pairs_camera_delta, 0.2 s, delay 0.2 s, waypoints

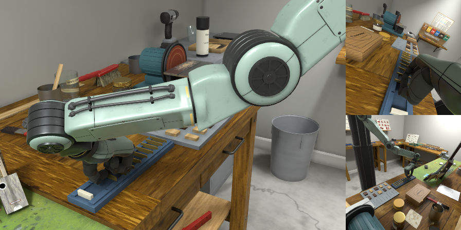R -149 141 758, -7 80 60, 63 -43 64, 0, tips 22 47 128, 26 63 131, 8 54 76, -13 52 68. Base. Camera 463, -2 -91 -41

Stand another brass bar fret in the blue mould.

position x=+1 y=+2 z=+1 rotation rx=-0.4 ry=+0.3 rz=+0.3 thumb thumb_x=+1 thumb_y=+5 thumb_z=-2 index index_x=+1 index_y=-5 index_z=-4 middle middle_x=+0 middle_y=+0 middle_z=+0 ring ring_x=+0 ring_y=+0 ring_z=+0 | base forward=+0 left=+0 turn_left=+0.0
